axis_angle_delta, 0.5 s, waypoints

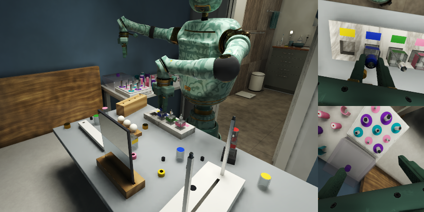R 377 -465 1056, -1 0 -100, 42 91 0, 110. L 413 140 888, 1 0 -100, -13 99 0, 24. Base. Camera 853 869 1275, -46 -79 -41, -87 49 2

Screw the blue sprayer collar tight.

right position: 0.0 0.0 0.0
left position: 0.0 0.1 -0.1; rotation: 0.01 0.00 -1.00 63.2; gripper: 0.0
